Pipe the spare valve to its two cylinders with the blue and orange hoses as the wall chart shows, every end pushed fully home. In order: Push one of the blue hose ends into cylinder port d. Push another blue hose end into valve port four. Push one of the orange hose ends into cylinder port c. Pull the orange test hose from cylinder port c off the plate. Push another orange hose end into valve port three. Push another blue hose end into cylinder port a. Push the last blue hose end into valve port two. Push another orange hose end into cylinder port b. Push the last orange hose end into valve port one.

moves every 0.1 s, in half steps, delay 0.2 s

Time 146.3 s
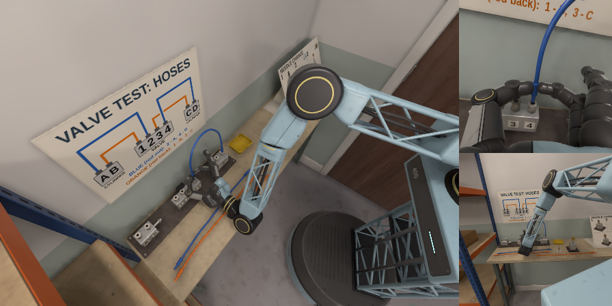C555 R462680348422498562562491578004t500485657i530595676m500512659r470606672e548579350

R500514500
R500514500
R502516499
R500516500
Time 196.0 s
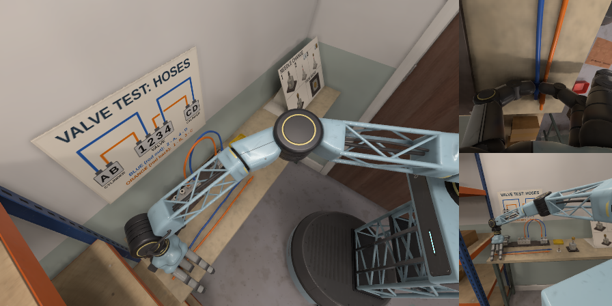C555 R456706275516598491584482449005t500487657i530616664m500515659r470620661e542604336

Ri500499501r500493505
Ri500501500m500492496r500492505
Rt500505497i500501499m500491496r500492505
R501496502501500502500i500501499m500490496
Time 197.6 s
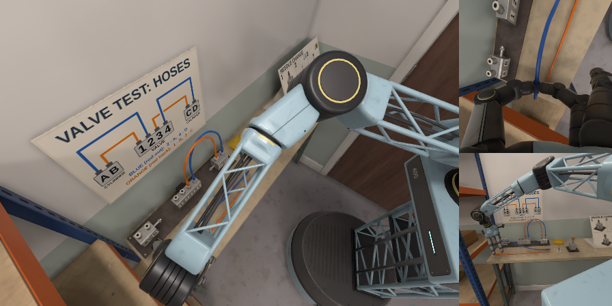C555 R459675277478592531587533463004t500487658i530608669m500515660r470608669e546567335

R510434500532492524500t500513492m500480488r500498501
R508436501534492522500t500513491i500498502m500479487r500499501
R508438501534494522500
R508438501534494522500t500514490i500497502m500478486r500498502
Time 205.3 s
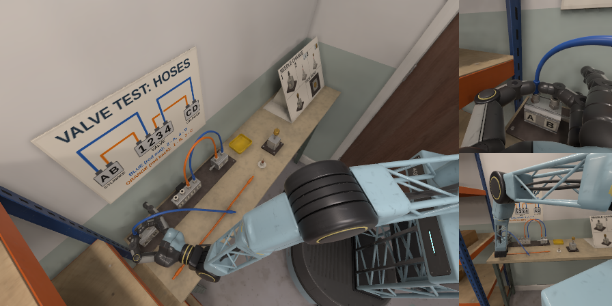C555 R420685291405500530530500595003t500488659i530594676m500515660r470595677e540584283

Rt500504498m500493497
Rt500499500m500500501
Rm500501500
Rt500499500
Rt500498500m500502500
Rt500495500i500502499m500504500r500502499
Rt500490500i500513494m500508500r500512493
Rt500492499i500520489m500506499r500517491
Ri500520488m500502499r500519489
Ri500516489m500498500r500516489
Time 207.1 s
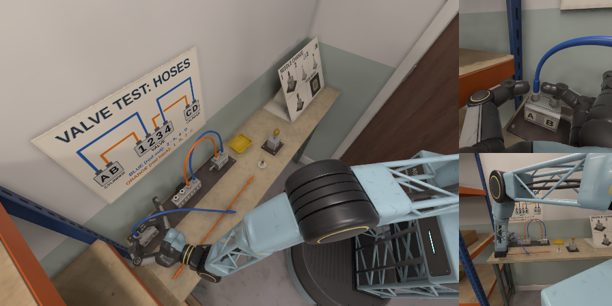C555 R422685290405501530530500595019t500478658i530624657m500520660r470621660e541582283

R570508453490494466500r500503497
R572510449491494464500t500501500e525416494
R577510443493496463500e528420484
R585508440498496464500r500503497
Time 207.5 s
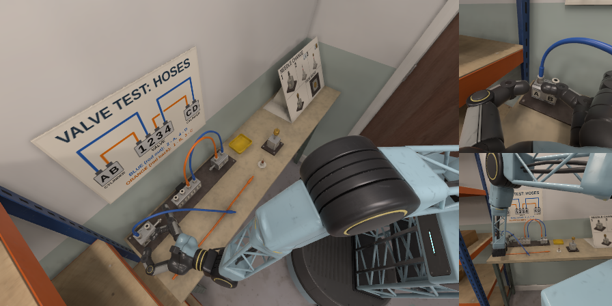C555 R435686283405520525526500597019t500478658i530625657m500520660r470621660e544566283

R592498447503496468500
R596488462507494472500r500503497
R597474491509492478500r500503497
R594464520509490481500r500503497
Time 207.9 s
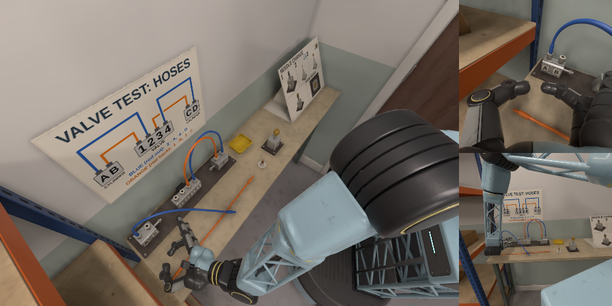C555 R452687271411541522522496597018t500478658i530625657m500520660r470619662e550551279

R589458546505486484500r500506494
R582458564504484485500
R577466577503484483500
R572476584501484482500e536434573
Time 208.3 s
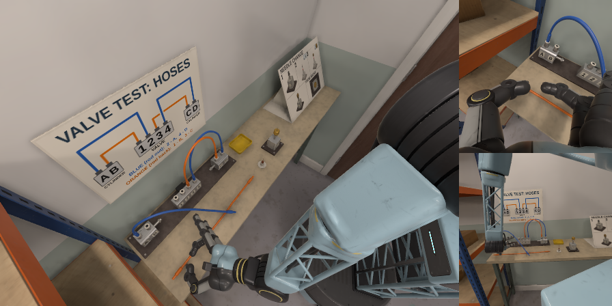C555 R471681273416551518514489598018t500478658i530625657m500520660r470618663e557535282

R568490589502482479500
R565502591502482476500
R562516591500482473500
R558526589500484470500
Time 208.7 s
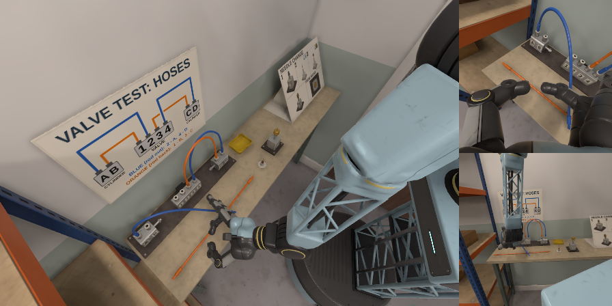C555 R486676289421561509500486599018t500478658i530625657m500520660r470619662e564522296

R554538587500484470500
R545544581500486470500
R533550568501488474500
R518548551502490479500
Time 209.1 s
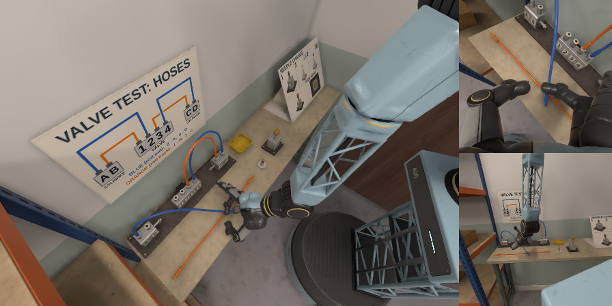C555 R497680304431573502488486598018t500479658i530625657m500520660r470619662e568517314

R504544532499494486500
R496534518500498493500
R496518508500500497500
hold
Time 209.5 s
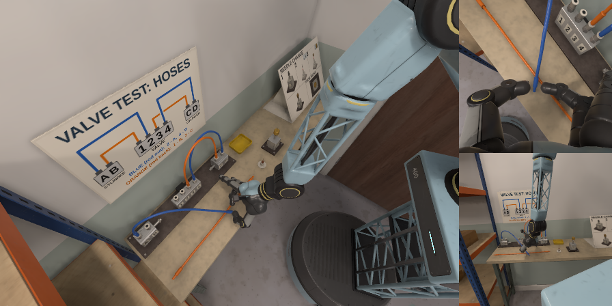C555 R503691317444583497478488597018t500479658i530625657m500520660r470619662e567521326

hold
hold
R498502501
R498516501500508503500e485516486
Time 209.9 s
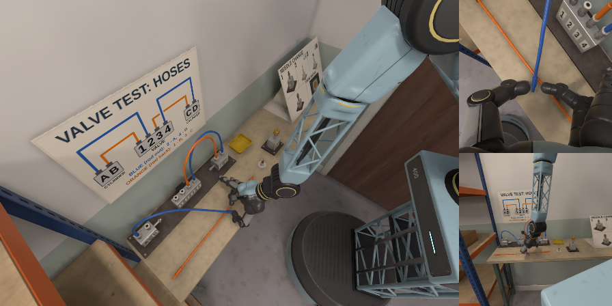C555 R502694318445584498477488597018t500479658i530625657m500520660r470619662e566523327

R498532501498516507500e472534479
R493542500498516507500
R486540501499510506500
R484530502
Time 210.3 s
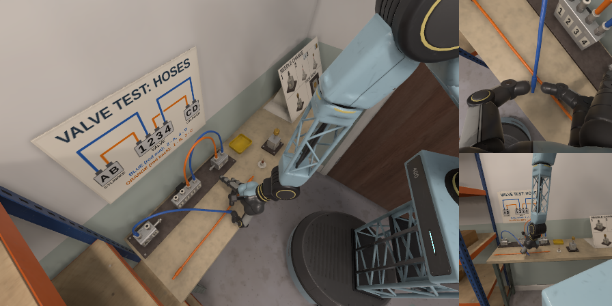C555 R502697318444583500483489598018t500479658i530625657m500520660r470619662e563526325

R487524502501502502500
R491512502
hold
hold
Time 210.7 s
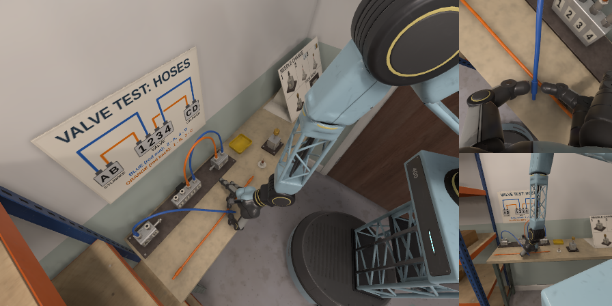C555 R499703318442581502487489599018t500479658i530625657m500520660r470619662e558533324

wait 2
Rt500501500m500498500
Rt500505500m500495500
hold
Rm500495500
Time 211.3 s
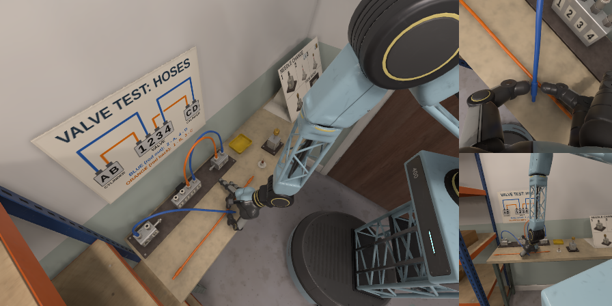C555 R498704318442581502488488599018t500479658i530625657m500520660r470619662e557534323

Rt500504500m500495500
Rt500499500m500499500
Rt500501498i500498502m500496497r500504496
Rt500504497i500494505m500492495r500501499
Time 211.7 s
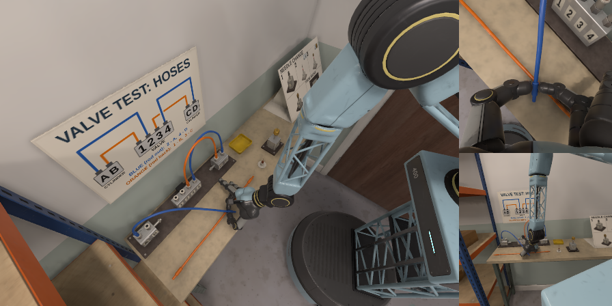C555 R498704318442581502488488599008t500483658i530625657m500515661r470619662e558534323

Rt500506496i500493506m500490494r500496503
Ri500492506r500494504
Rt500507497i500492506m500490496r500495504
Ri500492506r500497502
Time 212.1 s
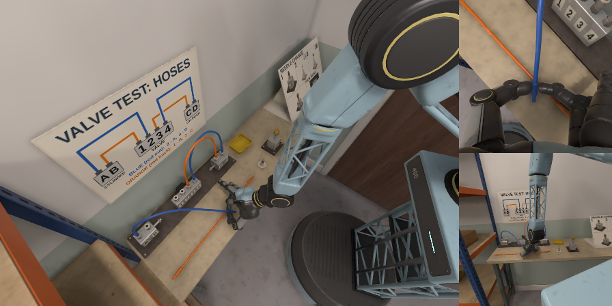C555 R498704318442581502488488599006t500483657i530620661m500512659r470616664e558534323

Ri500492505
Ri500492505m500490495r500499500
R500492500500504503500t500511494i500493504m500483490
R500476500499508506500t500517489i500492504m500474482r500498501
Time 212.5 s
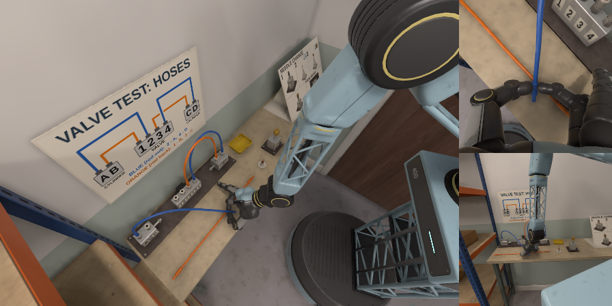C555 R498704318442581502488488599005t500484657i530611668m500512660r470609670e558534323

R499464498498514511500t500518489i500493504m500473481r500495503
R494462499499520518500t500518489i500493504m500473481r500494504
R491468502497526522500i500494503r500494503
R487470502498530524500
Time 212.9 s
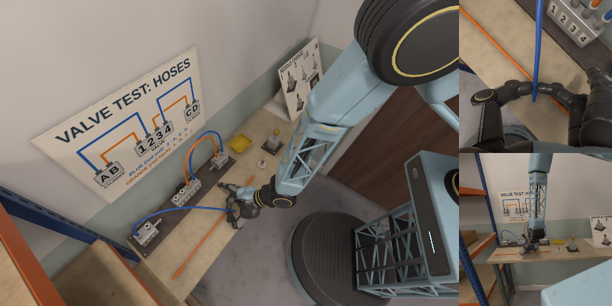C555 R498701319440580504492489599004t500484657i530602672m500512659r470607670e559531322

R485472503499532526500i500497501
R486474501501532524500r500497501
R484476502502532523500r500496502
R481476501502532523500
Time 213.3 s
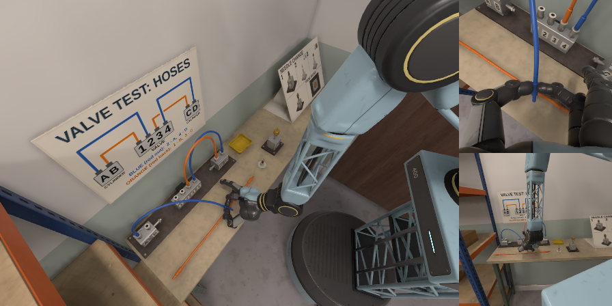C555 R496693319429569516515492599003t500485657i530596676m500512659r470600674e558531317

R480478503502532523500r500496502e485520449
R477480502504534522500e484522447
R475480503505534521500e485524449
R475480503507534520500
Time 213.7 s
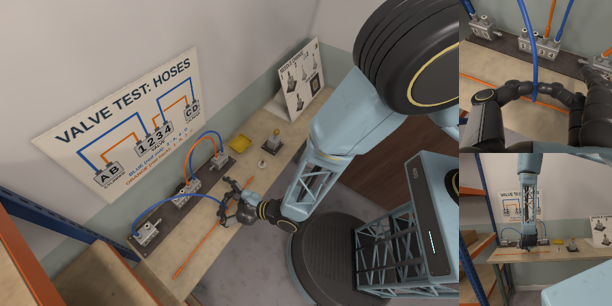C555 R492689320425559531534495594003t500485657i530595676m500512659r470597676e556534309

R474482505507536520500
R471482504509536518500
R468482506509536516500
R465482506511536514500
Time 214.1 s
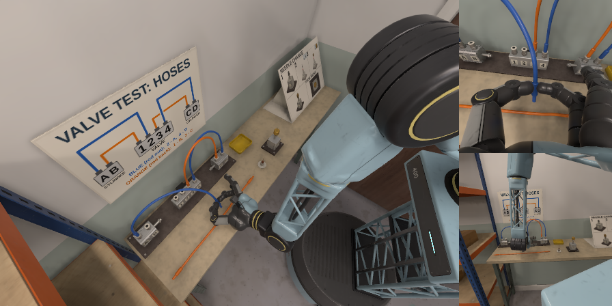C555 R487684321428546552558499581003t500485657i530595676m500512659r470595677e553538300

R462482506511536514500
R461484504512534513500
R456482505514534512500
R452482506515534511500
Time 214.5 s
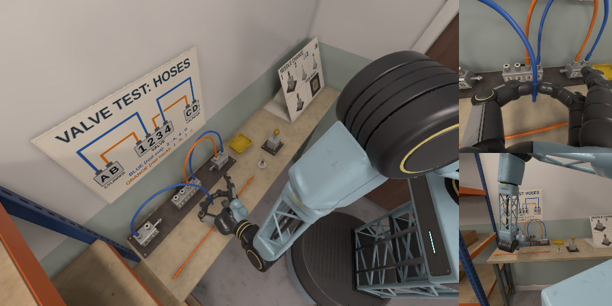C555 R480680323439535571576502565003t500485657i530595676m500512659r470595677e550545293

R448482506518534511500
R443482507520534510500
R442484508522532506500
R438486511524530505500
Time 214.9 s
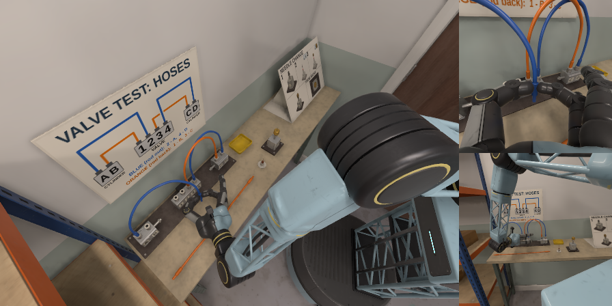C555 R471676325456522587589502545003t500485657i530595676m500512659r470595677e546556288

R441492518522526503500
R446500528520522503500
R457506532514514502500
R473512530510506503500
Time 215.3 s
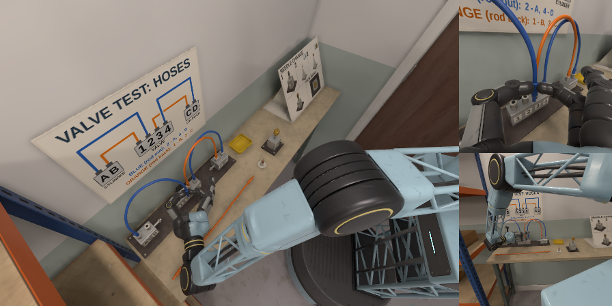C555 R461673327474509596597501526003t500485657i530595676m500512659r470595677e542575284

R488510524506502501500
R495506514
R498502504
hold
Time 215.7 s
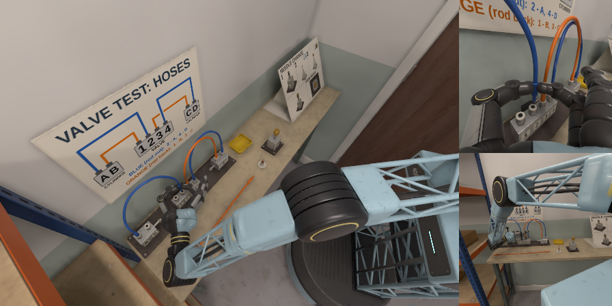C555 R453675333484500599599500516003t500485657i530595676m500512659r470595677e540589285

hold
R500508503501498502500
R499516506504498502500
R498522507
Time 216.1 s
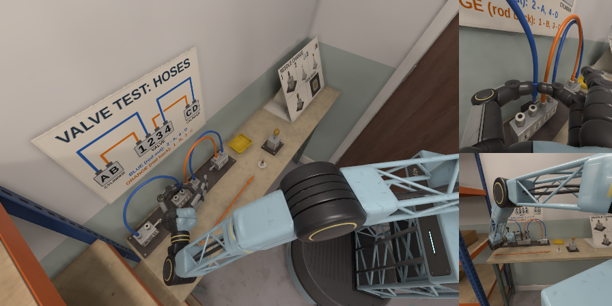C555 R453675334484500599599500516003t500485657i530595676m500512659r470595677e540589285

R496520505503500500500
R500520503
R501516502
R500514500
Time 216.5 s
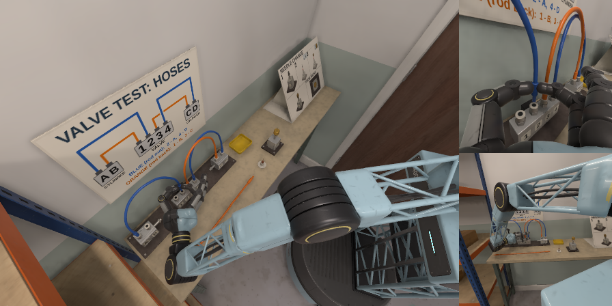C555 R452679335483498599599500517003t500485657i530595676m500512659r470595677e539594285

R500514500
R500516500
R500514500
R500514500
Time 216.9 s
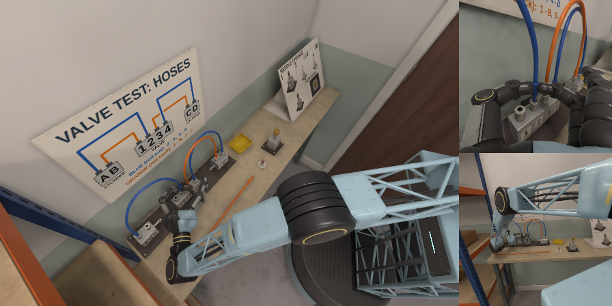C555 R452681335483498599599500517003t500485657i530595676m500512659r470595677e539597285

R501518502
R501516502
R501518502
R500522500
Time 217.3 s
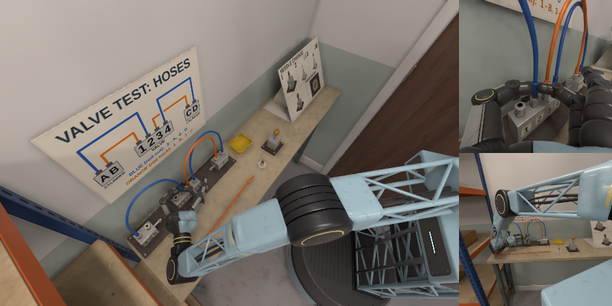C555 R452684335483498599599500517003t500485657i530595676m500512659r470595677e539600285

R500522500
R500518500502500499500
hold
hold
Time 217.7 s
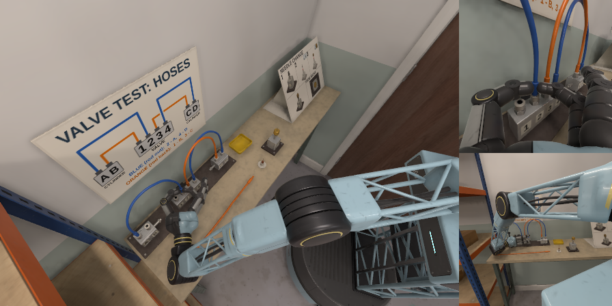C555 R452685335483497599599500517003t500485657i530595676m500512659r470595677e539602285

R501508502
R501500502
R501496502
R500494500
